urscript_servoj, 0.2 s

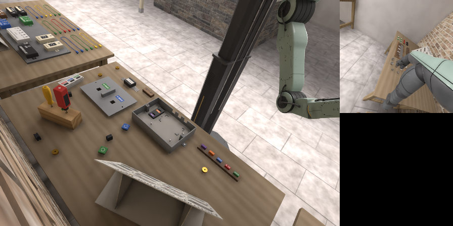R joints 26 38 101 16 -105 -17, 682 -217 329, 0 0 -100, 100 0 0, 115, tips 19 -13 147, 30 125 149, 8 126 150, -13 49 80. Torso joints 747. Base. Camera 487 -1041 835, -49 51 -71, 58 80 17
servoj([0.4589, 0.6671, 1.7657, 0.2782, -1.8287, -0.3034])
rq_move(0)
set_thumb([0.019, -0.013, 0.147])
set_index([0.030, 0.125, 0.149])
set_middle([0.008, 0.126, 0.150])
set_ring([-0.013, 0.049, 0.080])
set_torso([0.747])
set_base([0.000, 0.000, 0.0000])

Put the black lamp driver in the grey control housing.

servoj([0.4640, 0.6641, 1.7782, 0.2843, -1.8362, -0.3026])
set_thumb([0.019, -0.013, 0.148])
set_base([-0.014, 0.000, -0.0235])
